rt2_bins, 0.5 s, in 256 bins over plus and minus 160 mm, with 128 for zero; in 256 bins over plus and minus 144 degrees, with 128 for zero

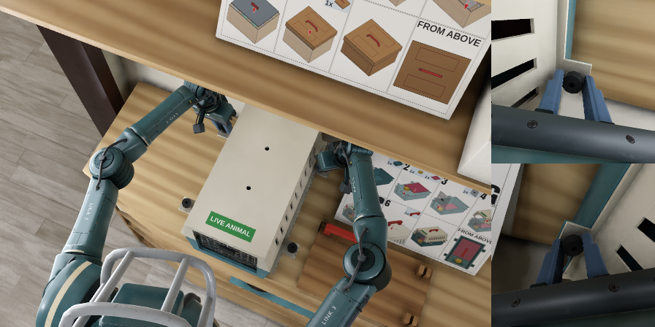R 644 -148 1008, 8 26 -96, -62 77 15, 25. L 643 163 1007, 5 -28 -96, 12 96 -27, 26. Base. Camera 54 -166 2248, 37 17 -91, 40 -91 0

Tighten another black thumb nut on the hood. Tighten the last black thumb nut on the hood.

0 128 128 128 119 120 175 163 128 129 128 133 141 175 161 128 128 128
